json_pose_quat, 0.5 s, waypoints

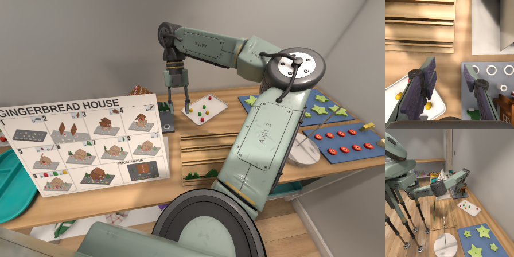R 622 159 977, -36 -13 -92, -35 94 0, 46. Base. Head 13 50. Camera 232 17 1343, 63 14 -77, 22 -98 0
{"arm": {"position": [0.622, 0.159, 0.977], "rotation": [0.191, 0.176, -0.965, 0.034], "gripper": 0.046}, "base": [0.000, 0.000, 0.000], "head": [0.220, 0.872]}

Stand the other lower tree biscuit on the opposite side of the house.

{"arm": {"position": [0.456, 0.070, 0.977], "rotation": [0.223, 0.160, -0.961, 0.036]}}
